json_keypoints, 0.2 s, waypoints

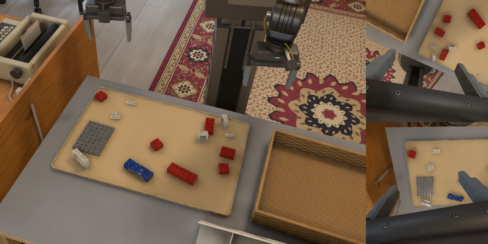R 327 -481 301, 1 4 -100, 3 100 4, 110. L 527 -14 334, 0 0 -100, 0 -100 0, 110. Camera 1373 -275 1087, -67 3 -74, -3 100 7
{"right": {"points": [324.8, -485.8, 420.6, 324.4, -545.5, 297.9, 328.9, -415.7, 303.5]}, "left": {"points": [527.5, -14.0, 453.7, 527.5, -78.9, 333.6, 527.5, 51.1, 333.7]}}

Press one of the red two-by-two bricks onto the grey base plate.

{"right": {"points": [320.1, -499.8, 406.9, 319.7, -552.1, 280.9, 328.5, -423.1, 294.3]}, "left": {"points": [527.5, -14.3, 453.9, 527.4, -79.1, 333.8, 527.6, 50.9, 334.0]}}
